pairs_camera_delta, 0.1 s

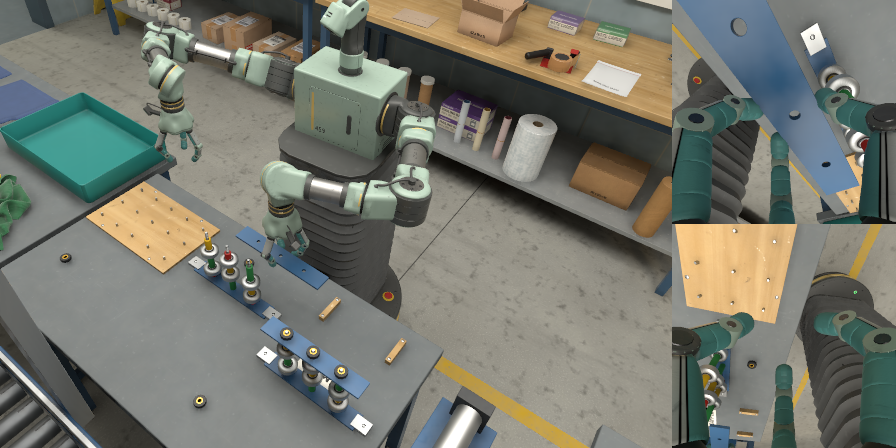R -436 -201 1448, -5 71 70, 80 -39 45, 60, tips 0 -38 146, 33 19 146, -33 19 147. L -132 72 1276, -4 71 71, -60 55 -59, 44, tips 0 38 147, 21 -16 144, -19 -16 144. Base. Camera 1136, 5 -71 -70

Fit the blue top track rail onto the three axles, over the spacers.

R: position x=+0 y=+0 z=+0 grip=+1 thumb thumb_x=+0 thumb_y=-1 thumb_z=+0 index index_x=+1 index_y=+0 index_z=+0 middle middle_x=+0 middle_y=+0 middle_z=+0 | L: position x=-44 y=-29 z=-1 rotation rx=+0.0 ry=-0.1 rz=+0.2 grip=-15 thumb thumb_x=+0 thumb_y=-16 thumb_z=-4 index index_x=-3 index_y=+9 index_z=-2 middle middle_x=+4 middle_y=+11 middle_z=-3 | base forward=+0 left=+0 turn_left=+0.0
